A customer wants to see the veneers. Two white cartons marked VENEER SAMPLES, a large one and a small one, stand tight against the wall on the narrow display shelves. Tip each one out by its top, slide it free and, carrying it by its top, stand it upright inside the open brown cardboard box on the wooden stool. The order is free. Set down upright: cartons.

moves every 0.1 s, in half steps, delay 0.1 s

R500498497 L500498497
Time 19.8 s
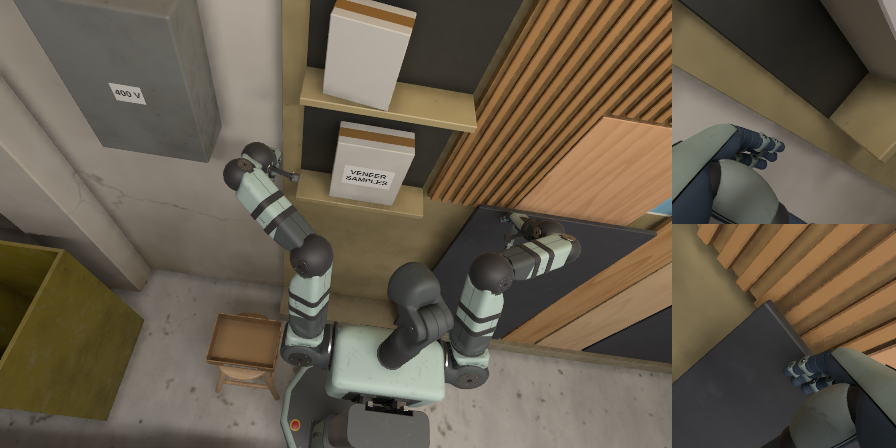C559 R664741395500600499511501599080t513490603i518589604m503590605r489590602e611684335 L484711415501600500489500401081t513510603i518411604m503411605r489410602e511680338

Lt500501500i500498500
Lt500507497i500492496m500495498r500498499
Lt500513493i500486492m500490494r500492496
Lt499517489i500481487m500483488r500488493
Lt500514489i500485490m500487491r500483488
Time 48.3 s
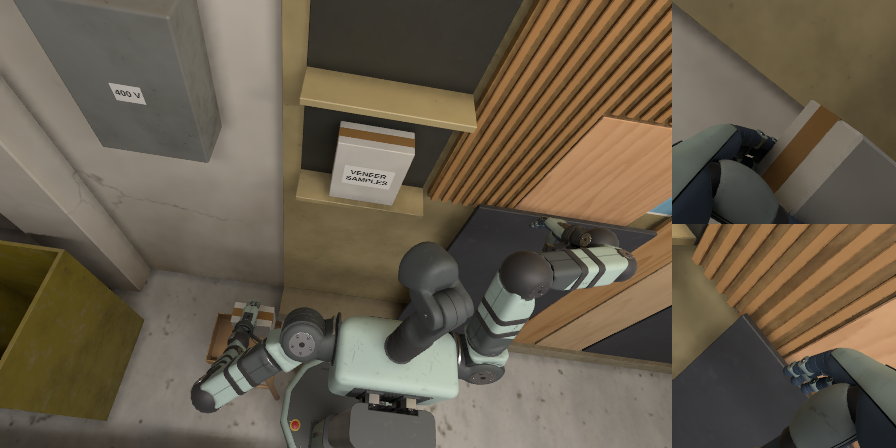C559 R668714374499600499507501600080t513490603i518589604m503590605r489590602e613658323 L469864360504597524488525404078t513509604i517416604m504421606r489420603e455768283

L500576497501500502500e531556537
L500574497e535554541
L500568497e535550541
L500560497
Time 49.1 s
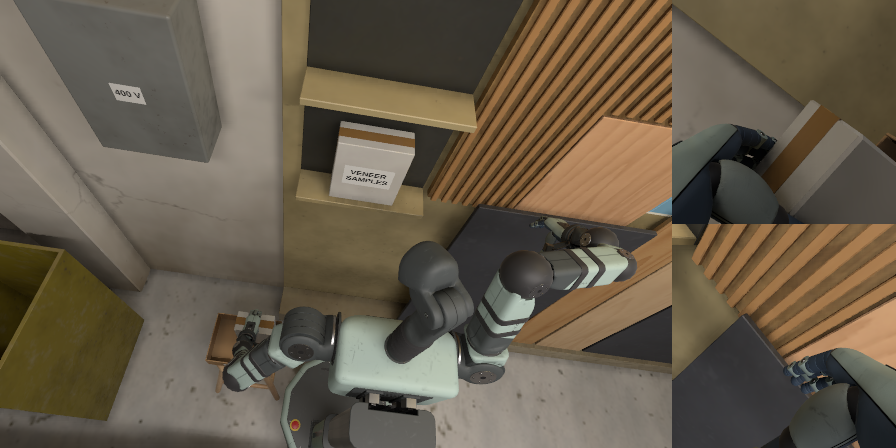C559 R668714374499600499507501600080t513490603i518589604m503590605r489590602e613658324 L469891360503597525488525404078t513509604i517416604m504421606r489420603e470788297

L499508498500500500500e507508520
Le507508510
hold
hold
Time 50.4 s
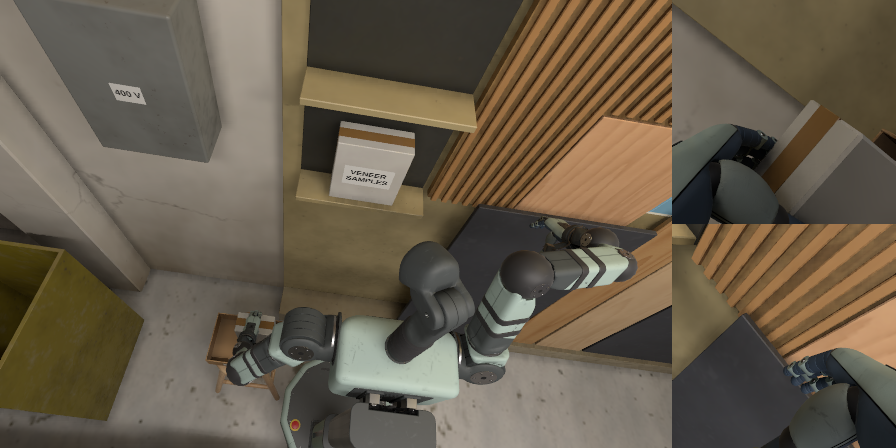C559 R668714374499600499507501600080t513490603i518589604m503590605r489590602e613658324 L469893360503597525489526404079t513509604i517415605m504421607r489420603e470789301

L500496497
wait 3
L502498499t499474503i500515502m500510499r500506501
Lt499490502i500506501m500504500r500503500
L502498499t500501500i500499500m500499500r501500500
Lr500499500
hold
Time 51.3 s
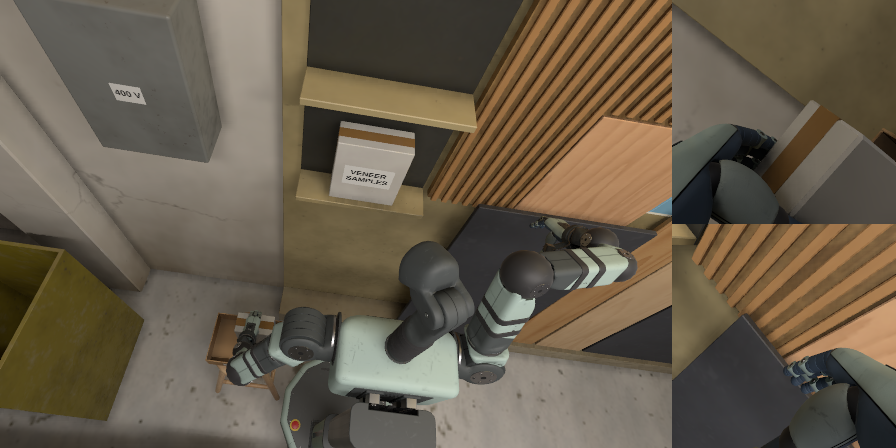C559 R668714374499600499507501600080t513490603i518589604m503590605r489590602e613658324 L469893360503597526489526404081t513511603i517414604m503420607r489419603e470789301

Lt500498501i500501501m500499500r500499500
Lt500498500i500500501m500498500r500498500
Lt500500499i500498499m500493499r500495500
Lt500502498i500496498m500487496r500489497
Lt500501498i500493496m500487495r501487495
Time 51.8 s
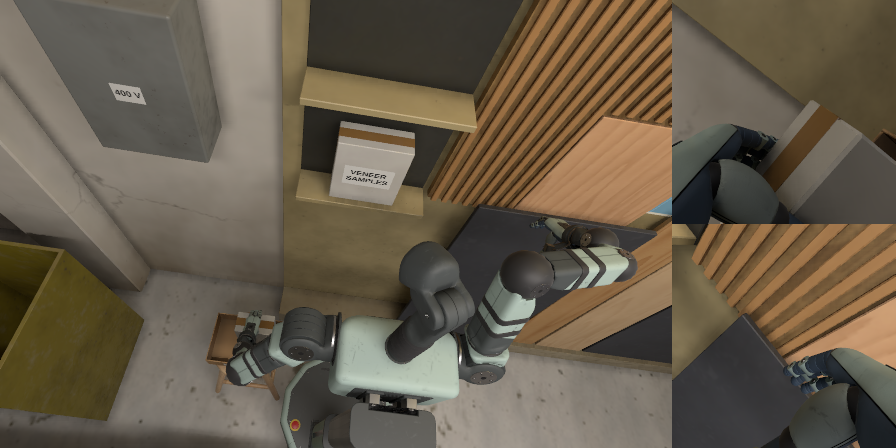C559 R668714374499600499507501600080t513490603i518589604m503590605r489590602e613658324 L469893360503597526489526404081t513518600i517407602m503416607r489415603e470789301

Li501493496m500493496r501492496
Lt499500499i501494496
Lt499501498i501496497
Lt501502498i500499499
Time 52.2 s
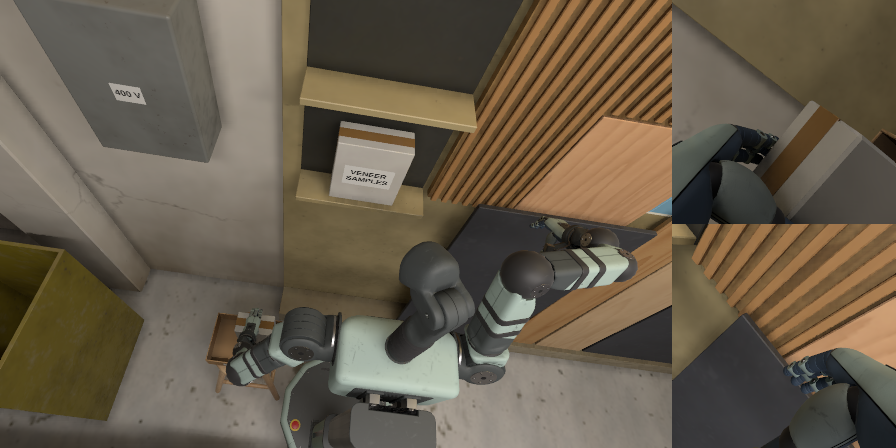C559 R668714374499600499507501600080t513490603i518589604m503590605r489590602e613658324 L469893360503597526489526404081t513519599i518402600m503404602r490404598e470789301

Lt499498501
L500488497t498496502i500499499
L500472497498500501500t498497502
L499444491t502499501
